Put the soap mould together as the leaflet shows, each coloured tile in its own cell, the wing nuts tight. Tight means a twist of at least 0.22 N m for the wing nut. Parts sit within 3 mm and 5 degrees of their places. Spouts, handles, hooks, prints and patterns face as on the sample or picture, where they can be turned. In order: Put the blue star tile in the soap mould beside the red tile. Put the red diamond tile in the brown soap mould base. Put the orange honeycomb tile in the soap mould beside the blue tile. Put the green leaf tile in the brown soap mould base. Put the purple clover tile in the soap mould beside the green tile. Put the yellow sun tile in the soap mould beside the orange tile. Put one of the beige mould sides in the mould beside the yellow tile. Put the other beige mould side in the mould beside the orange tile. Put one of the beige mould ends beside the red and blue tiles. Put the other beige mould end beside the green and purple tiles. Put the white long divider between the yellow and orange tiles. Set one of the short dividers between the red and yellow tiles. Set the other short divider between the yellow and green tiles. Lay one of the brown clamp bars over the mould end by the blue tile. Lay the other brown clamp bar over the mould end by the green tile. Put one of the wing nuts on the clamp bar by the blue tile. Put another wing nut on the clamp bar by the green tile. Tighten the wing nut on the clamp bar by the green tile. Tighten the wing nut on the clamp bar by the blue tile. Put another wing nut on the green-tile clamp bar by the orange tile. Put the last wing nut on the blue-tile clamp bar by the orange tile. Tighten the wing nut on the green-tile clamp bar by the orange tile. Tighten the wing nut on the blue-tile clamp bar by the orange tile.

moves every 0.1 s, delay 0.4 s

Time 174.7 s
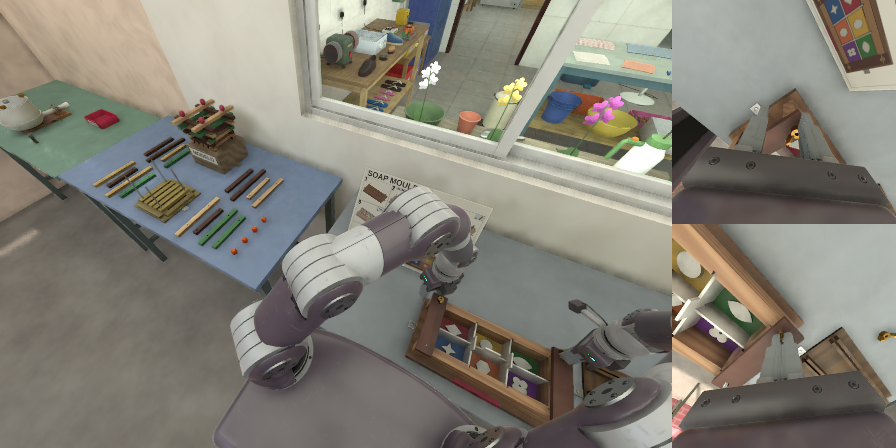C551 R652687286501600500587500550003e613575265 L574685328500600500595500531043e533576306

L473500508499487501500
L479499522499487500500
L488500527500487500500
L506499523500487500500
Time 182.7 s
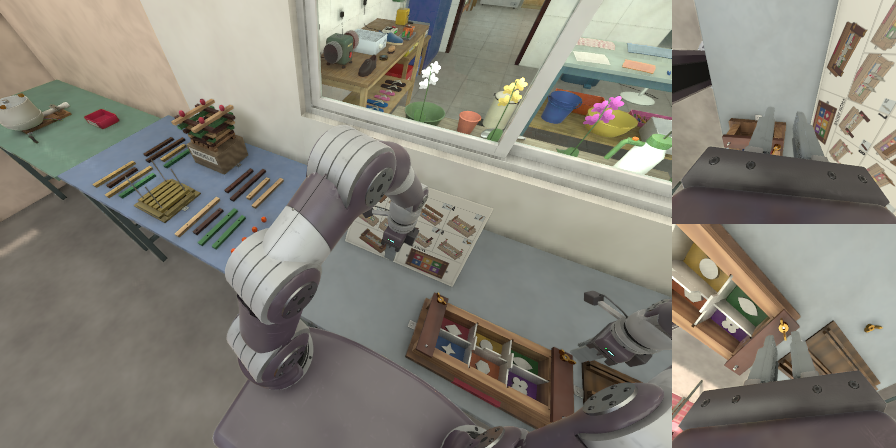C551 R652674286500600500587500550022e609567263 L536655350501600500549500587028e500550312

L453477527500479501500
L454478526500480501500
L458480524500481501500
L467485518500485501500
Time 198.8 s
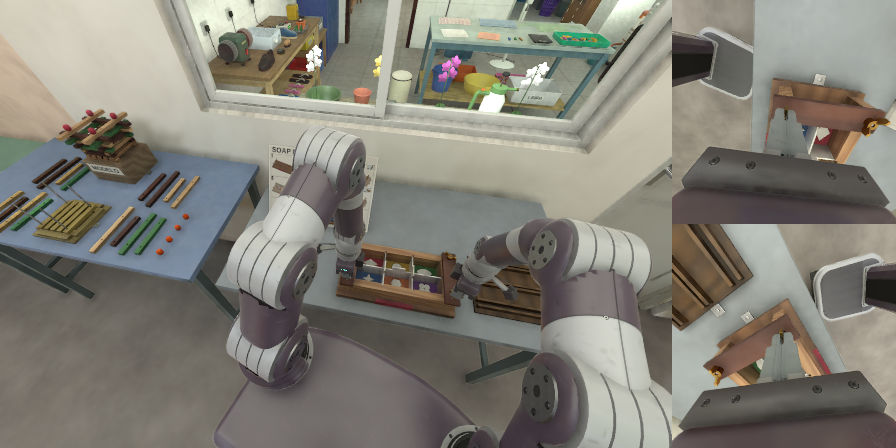C551 R590683328500600500446500416003e576569289 L509683343500600501523499597003e498559323

L501499499
hold
hold
hold
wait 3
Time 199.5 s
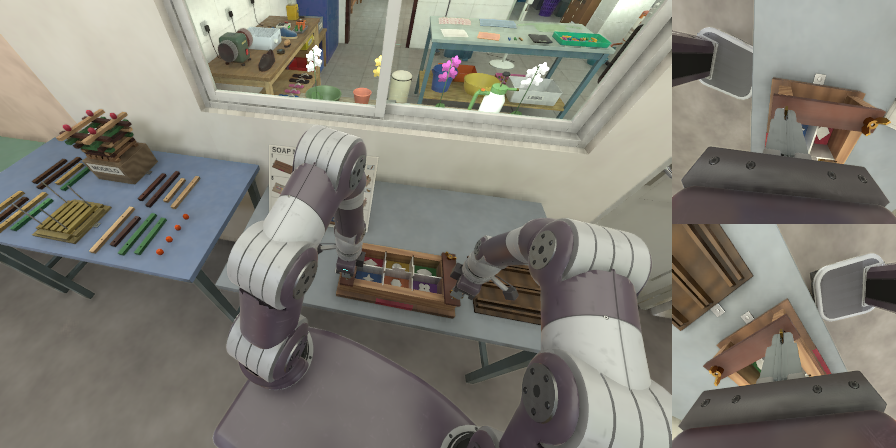C551 R590683328500600500446500416003e576569289 L509683343500600501523499597003e498559323

R500500499
R500502499 L499501499
R499503499 L499503499
R499504499 L499504499
R499505499 L500504499
R500505498 L500504499
R500503499 L500503499
R500501499 L500502499
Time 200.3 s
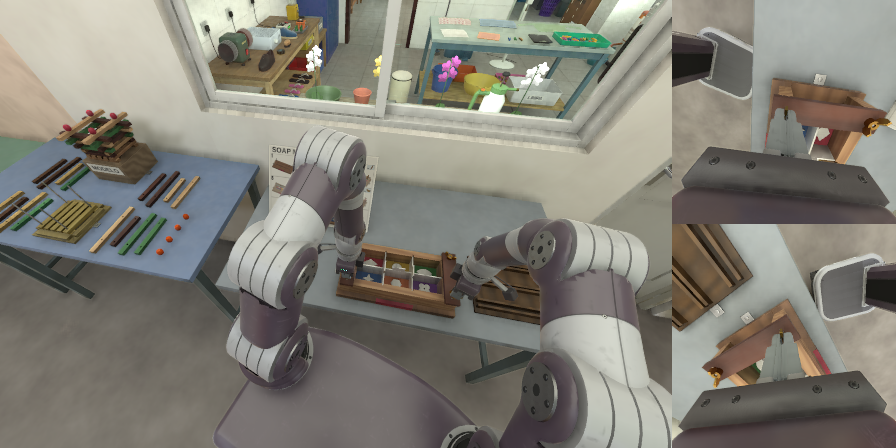C551 R590685328500600500446500416003e576570290 L509684343500600501523499597003e498560324

hold
hold
R501500499500522500500 L500500499500522500500
R501500499500544500500 L500500499500544500500
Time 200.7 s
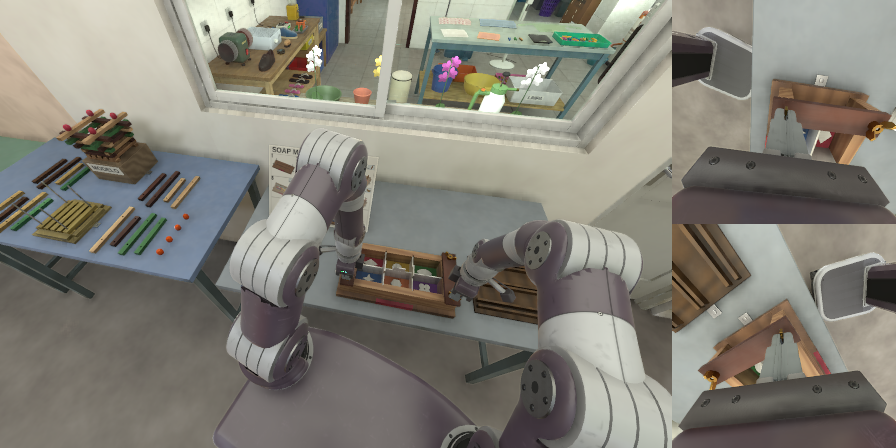C551 R590686328500600500446500416003e577571290 L509686343500600501523499597003e499562325

R501500499500555500500 L500500499500555500500
R500500499500557500500 L500500499500557500500
R500500499500556500500 L500500499500556500500
R500500499500552500540 L499500498500551500540
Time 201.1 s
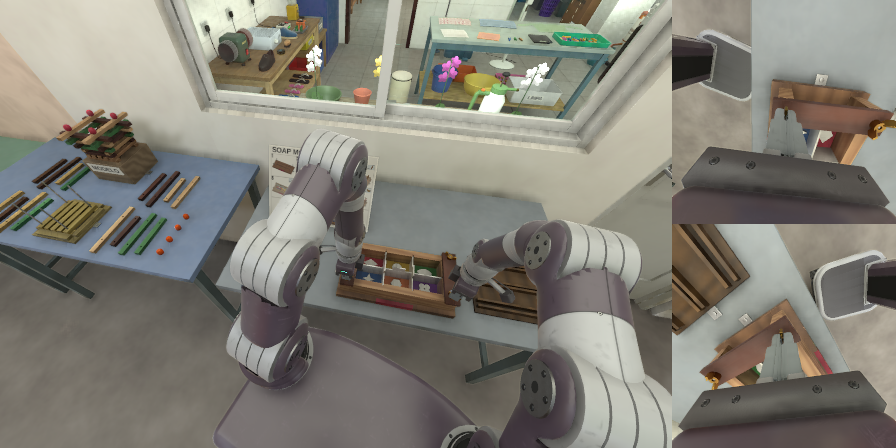C551 R590686328500600500431500428003e577571290 L509686343500600501541499591003e499562325

R500500499500534500540 L499500498500533500540
R500500499500514500529 L499500499500513500532
hold
L500499499
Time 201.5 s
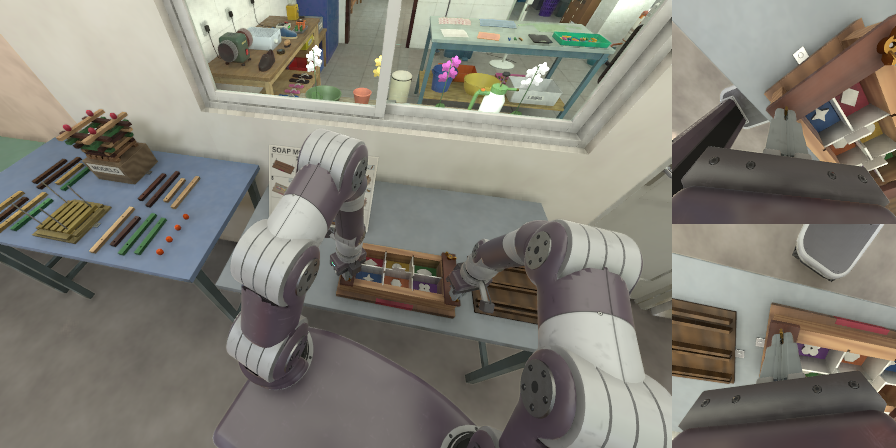C551 R590686328500600501400500498003e577571290 L509686343500600501594500534003e499562325

hold
hold
hold
R505499508500494500500 L498499489500495500500e498500491
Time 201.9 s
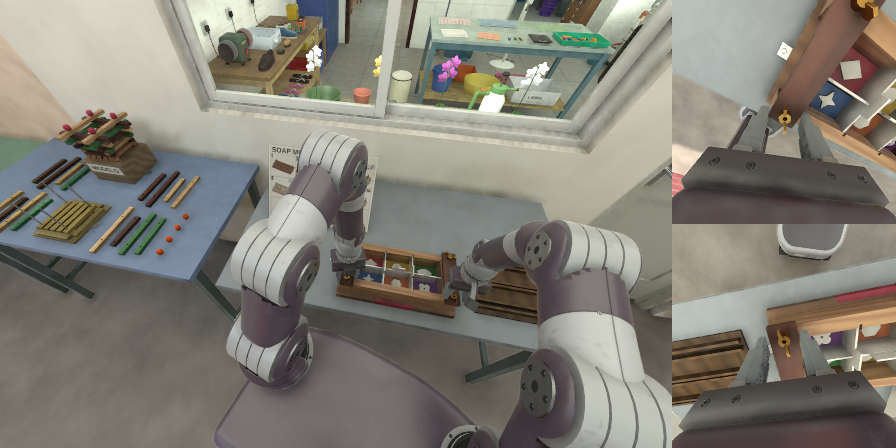C551 R590687328500600500402500519044e577571290 L509686343500600501599500514044e499562325

R512498516500489500500 L495498479500490500500e497497487
R520498516500487500500 L487498476500487500500e495495490
R525497511501487500500 L481498480500487500500
R522500495500488500500 L477500495500487500500
R517500480501487499500 L477500511499487500500
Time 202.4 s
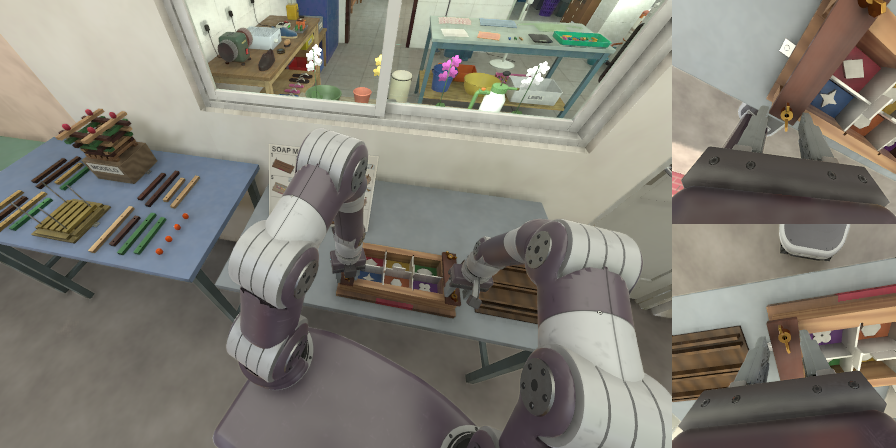C551 R593685331500600500401500512044e578571291 L508684339500600501598500521044e498559322

R505500470500487499500 L485500524500487500500
R493500470500487499500 L495500528500487500500
R482499483500487499500 L510500519500487501500
R475500499499487500500 L523499508500487501500
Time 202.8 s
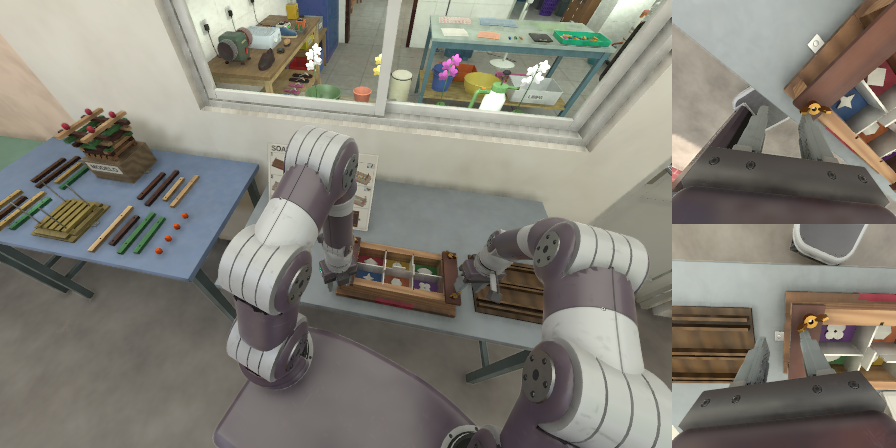C551 R601685330500600501400500493044e582573290 L499684337501600500592499539044e493559323

R475500519499487501500 L530499489501487500500
R482500534499487501500 L527499473501487500500
R498499536500487500500 L513500465500487500500
R512499526501487500500 L496500469500488499500
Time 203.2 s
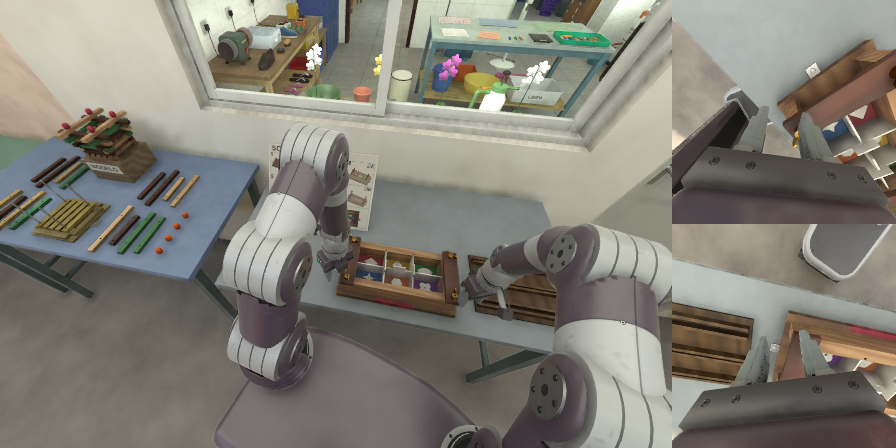C551 R596685324501600501403501475043e580569288 L503684345500600500583500555043e494560326

R521499507501488500500 L481500483499488499500
R524498490501488500500 L473500498499487500500
R518499476501487500500 L475499513499487500500
R508499471500487500500 L482499521500487500500
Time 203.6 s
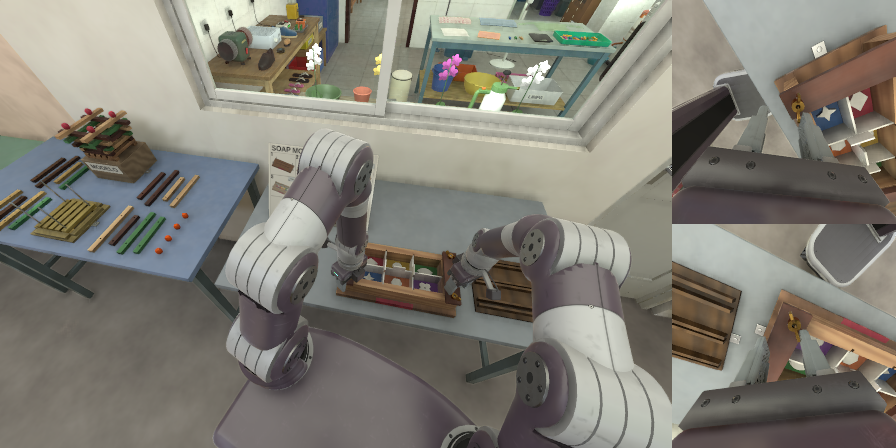C551 R594685336501600500410500457044e578574293 L509684334501600502572499570045e500559320

R491499477500487500500 L500499522500487501500
R477500488500487500500 L517500518500487501500
R469500506499487500500 L531500504501487500500
R469500522499487500500 L536500489501487500500
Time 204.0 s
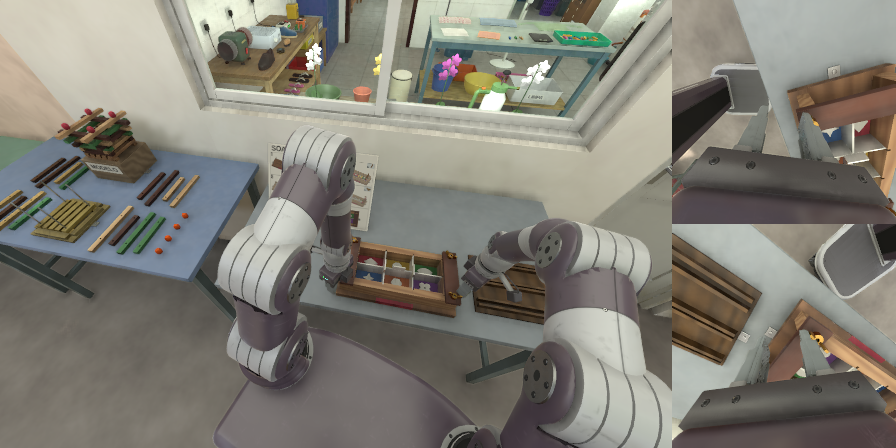C551 R601685329500600501419501442044e582572290 L500684338501600500558499582043e493559323

R481499531500487500500 L526499476500487500500
R498500529500488501500 L510499471500487500500
R515499516501488501500 L490499477500488499500
R525498503501487500500 L476500487499488499500
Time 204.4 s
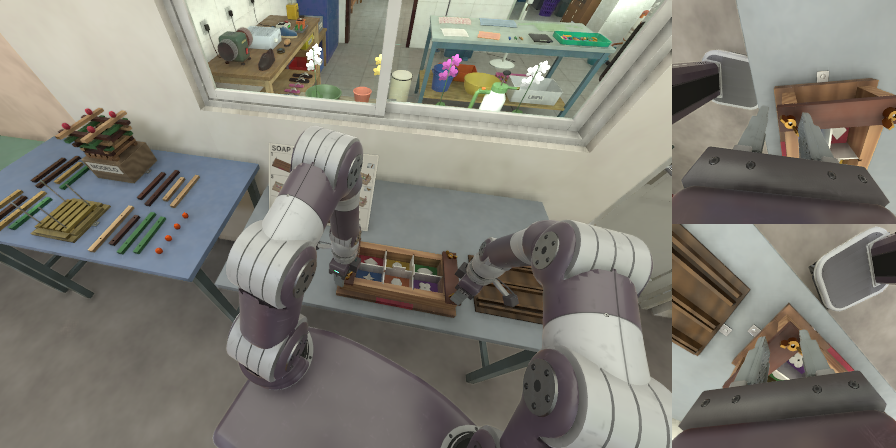C551 R591685331501600500431501427044e576571291 L510684340500600501541499591044e500560323

R526499488501487500500 L470500500499487500500
R520499479501487500500 L472500510499487501500
R502499476501488500500 L489500520500487500500
R484500478500487499500 L508499524501487500500
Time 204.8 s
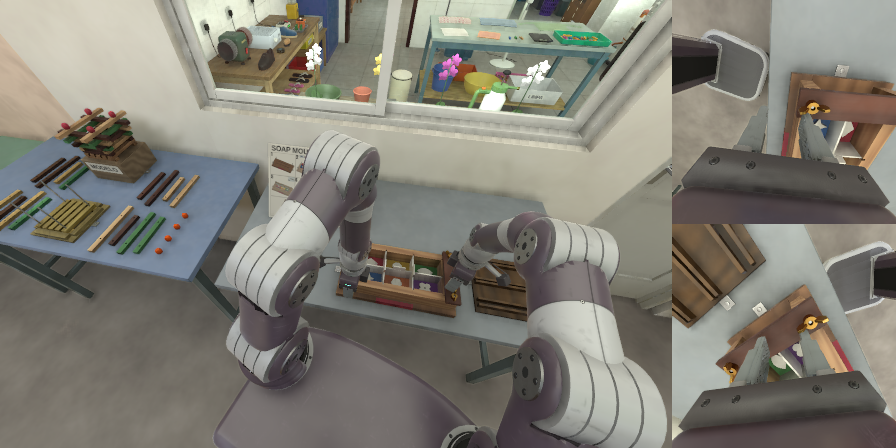C551 R594685338500600500446500416044e578575294 L509684332501600501524499597044e500559319

R468500491499487499500 L527499517501487500500
R461500505499487500500 L538499507501487500500
R470499519499488501500 L534499491501487500500
R486499525500487501500 L521500479500487500500
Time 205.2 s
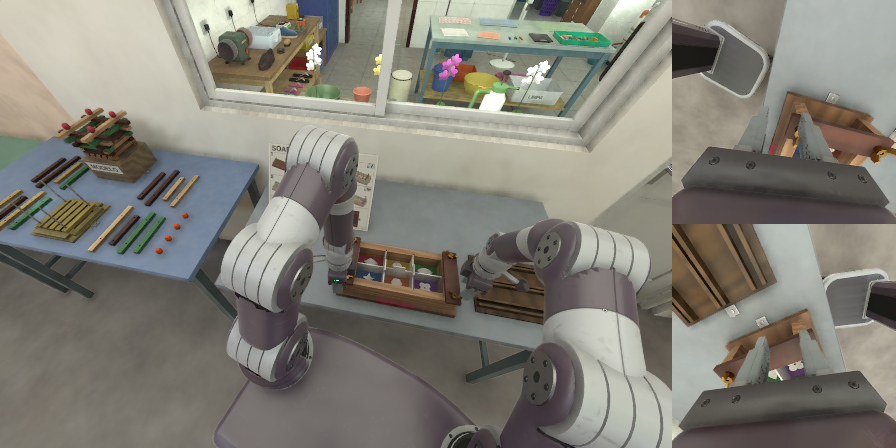C551 R597685330500600502462502407043e580572290 L504685339500600500505500600043e496560324

R506499522500487500500 L501500476500488499500
R521499514501487500500 L484500478500488499500
R529499501501487500500 L472500487500487500500
R527499490501487500500 L470500497499487501500
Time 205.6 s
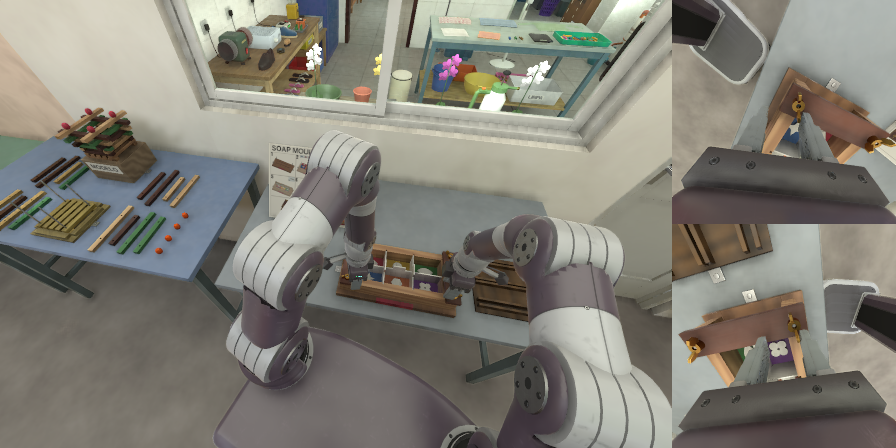C551 R586685335500600500480500402045e573573293 L516685337500600501486499599044e505560320

R512499479501488500500 L481499513500487500500
R496499475500488500500 L495499523500487500500
R481500481499487500500 L511499521500487500500
R475500490499487499500 L520499516500487500500
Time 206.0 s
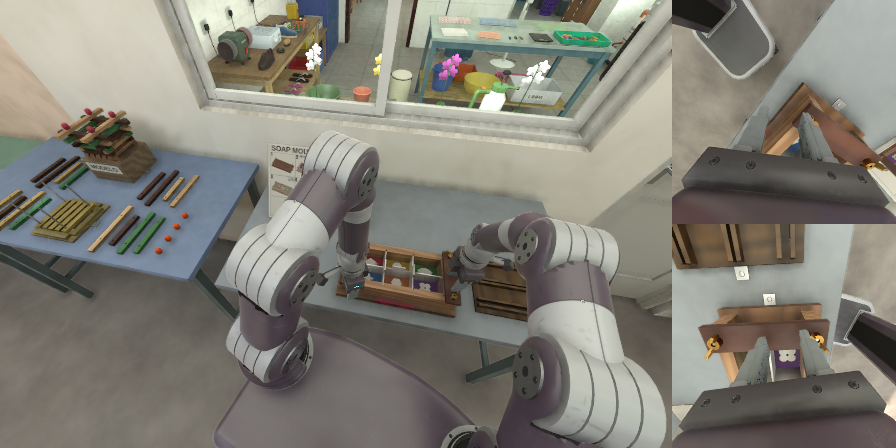C551 R596685337500600501501501400044e579575294 L506685333500600501466499594043e500559320

R484500491499487500500 L512499512501487500500
R497499489500488500500 L498499511501488500500
R503499490500492501500 L494499506
L497499502500497500500
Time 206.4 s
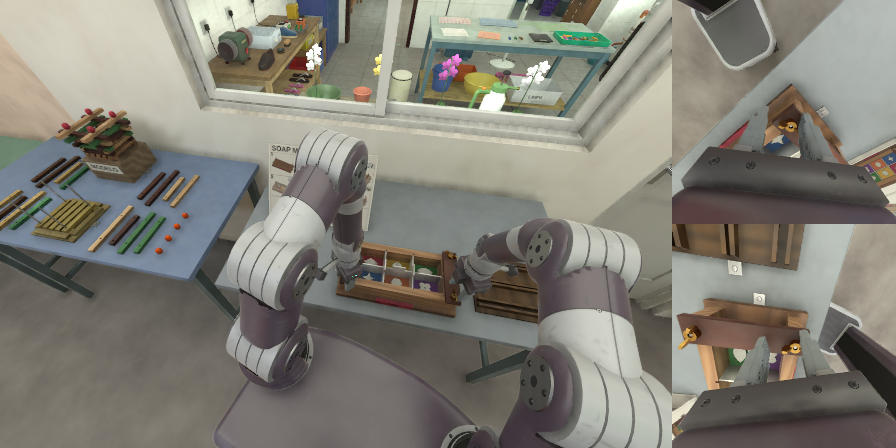C551 R591686331501600501517501401044e576571291 L510685340500600500451500587044e500561323

L499499499
hold
hold
hold
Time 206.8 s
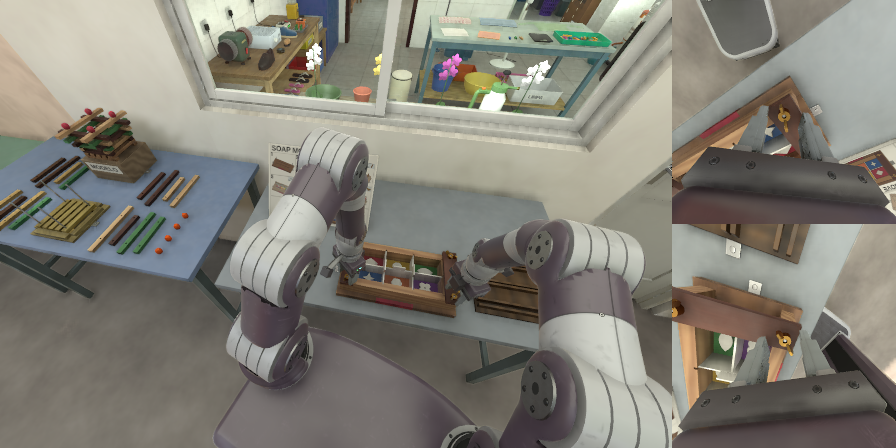C551 R590685328500600501529501404044e576570290 L509685343500600500442500581044e499561324

R500499499500500499460 L500499499500501500460
R500499499500500499460 L500499499500501500460
R500499499500500500477 L500500499500500500477
hold
R500499500500510500500 L500500499500509499500
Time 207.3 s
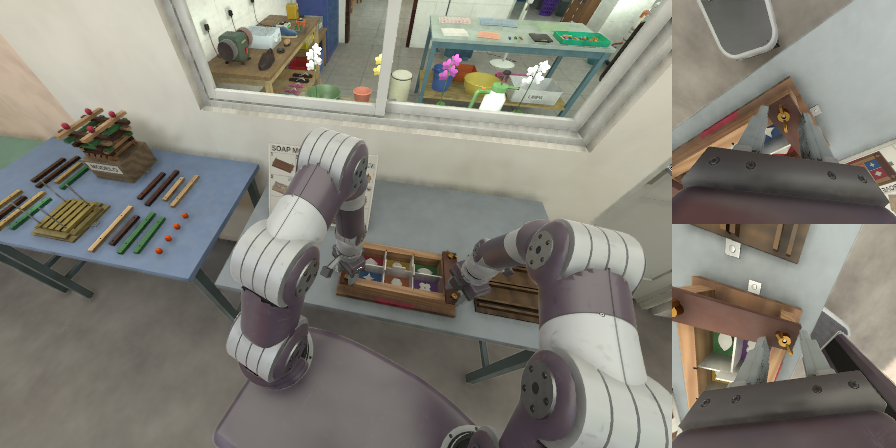C551 R590685328500600501529500404023e576570290 L509685343500600500442500581023e499561324

R500499500500526500500 L500500499500526499500
R500499500500539500500 L500500500501539500500
R500499500500545500500 L500500500501545500500
R500499500500546500500 L500500500500545499500
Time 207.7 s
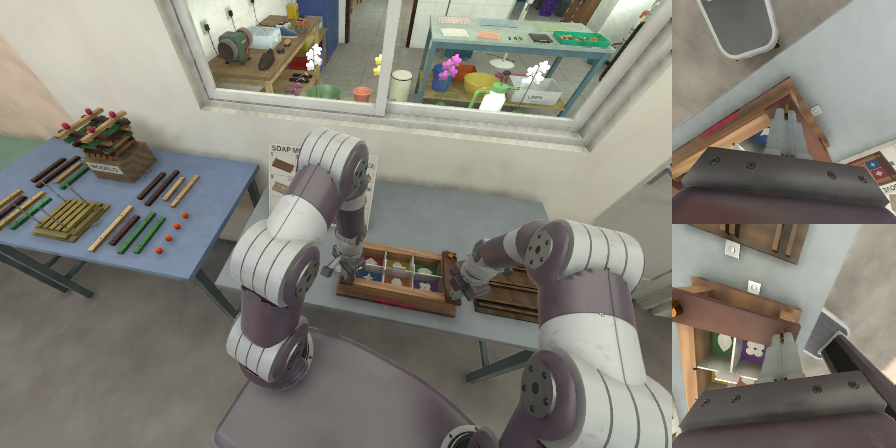C551 R590686328501600500524500403003e576570290 L509685343500600500445500584003e499561325

R500499500500545500500 L500499500500545499500
R500499500500542500500 L500499500500542499500
R500499500501538500500 L500499500501538499500
R500499500501533500500 L500499500500533499500
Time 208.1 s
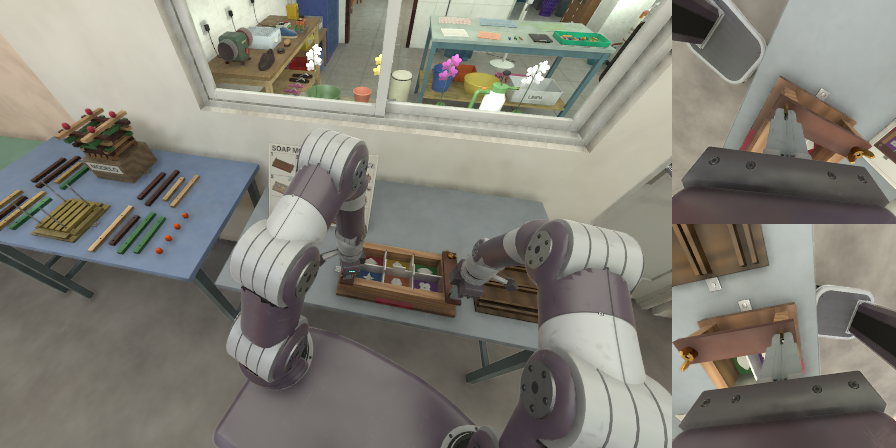C551 R590686328501600500465500406003e576570290 L509685343500600500502500600003e499561325

R500499500500530500500 L500499500500530499500
R500499500500522500500 L500499500500522500500
R500499500500512500500 L500499500500512499500
hold
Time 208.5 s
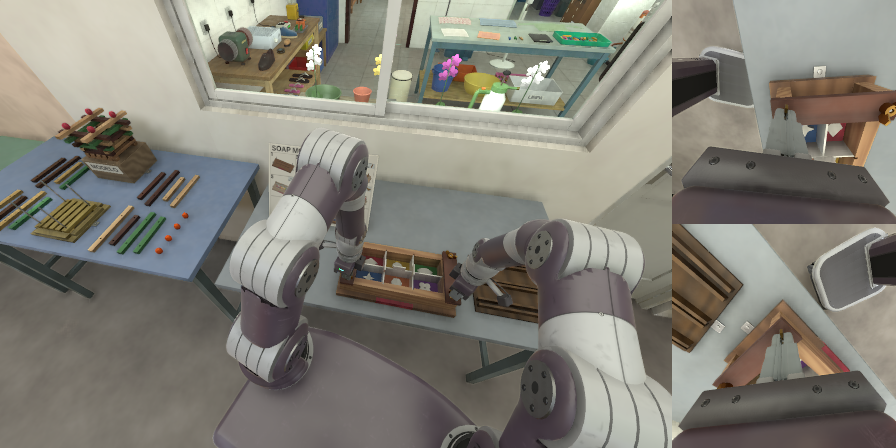C551 R590686328501600501422501437003e576570290 L509685343500600500553500585003e499561325

hold
hold
R500499500501509500500 L500499500500509500500
R500499500501515500500 L500499500500516500500
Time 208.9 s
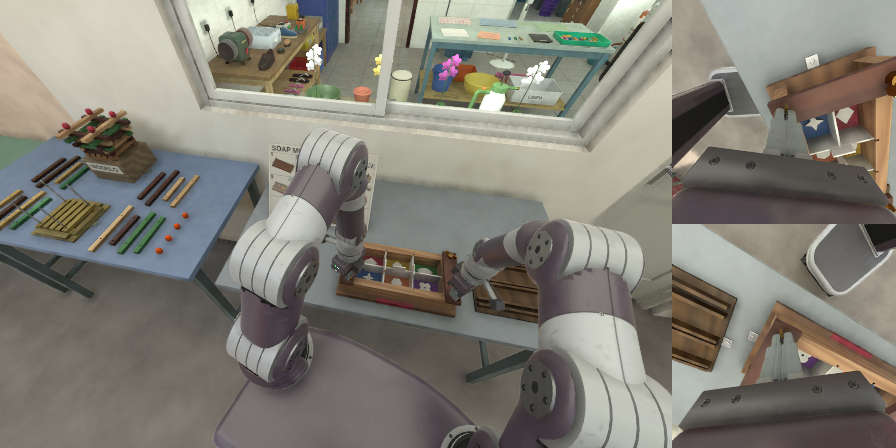C551 R590686328500600500412500453003e576570290 L509685343500600500568500573003e499561325

R500499500500513500500 L500499500500513500500
hold
hold
hold
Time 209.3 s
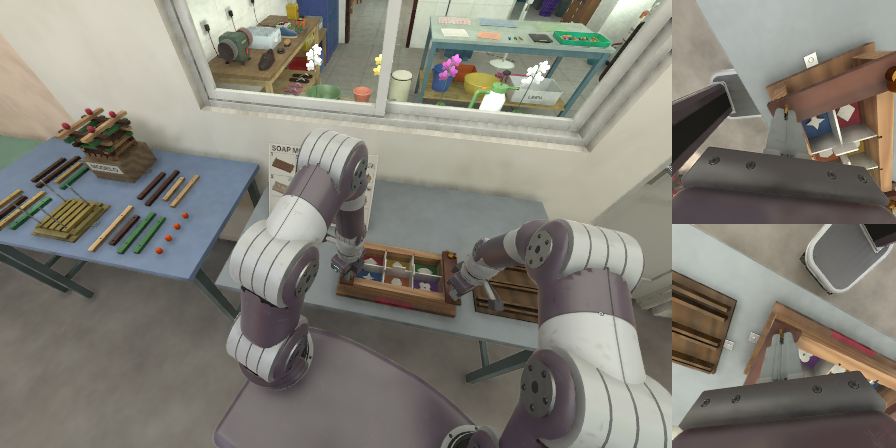C551 R590686328500600500407500463003e577570290 L509685343500600500576500565003e499561325

R500499500501502500515 L500499500500503500515
hold
hold
hold
R499496498 L499497498
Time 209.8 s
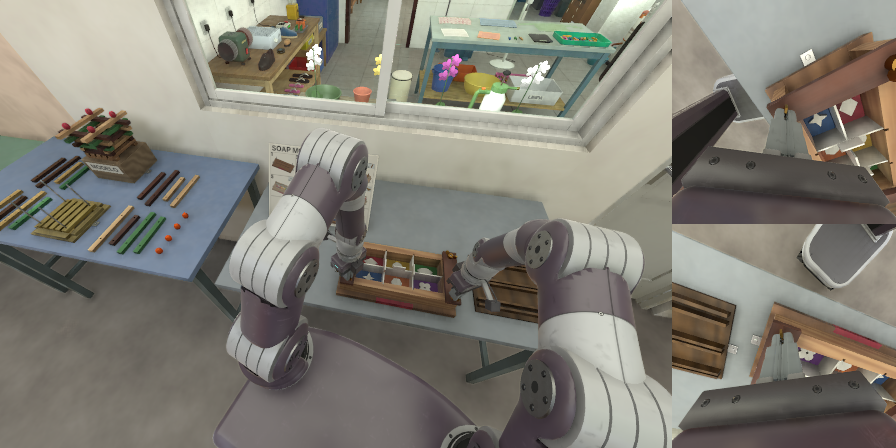C551 R590686328500600500406500465003e577570290 L509685343500600500577500564003e499561325

R500491498 L498492499
R505483496 L494483501
R512475493 L488474505
R520469490 L480469510
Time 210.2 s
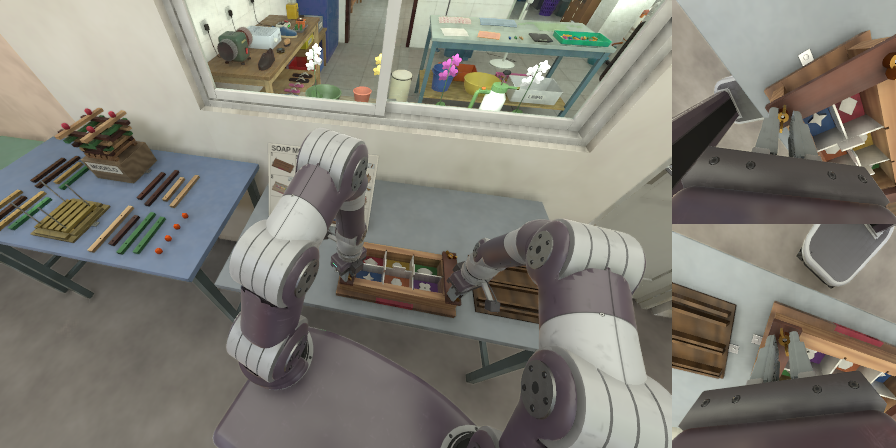C551 R590685328500600501406500467018e576570289 L509685343500600500578500562018e499561324

R529470486 L471471514
R536473484499500500540 L465474517500500500540
R538477483499500500540 L463478518500499500540
R533482485500500500527 L467482516500500500530
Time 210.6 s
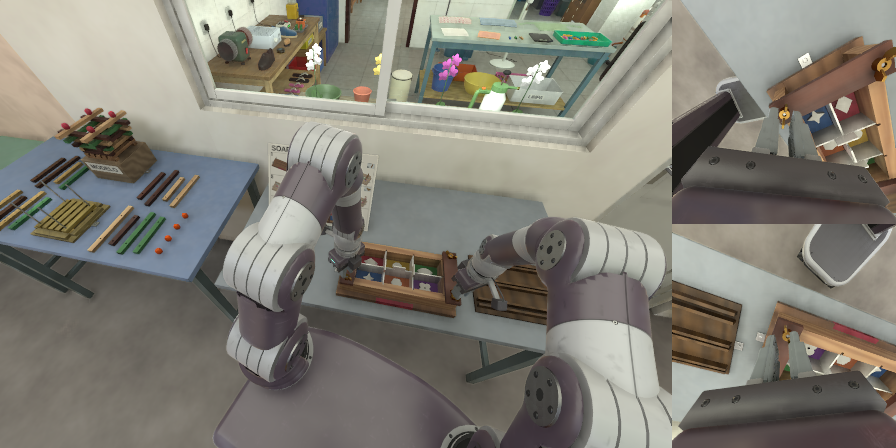C551 R594678326500600501406501467018e578564284 L506677345500600500579500562018e493554320

R524487488 L476488511
R513492493 L486493506500500501500
R506497496499500499500
R501499499
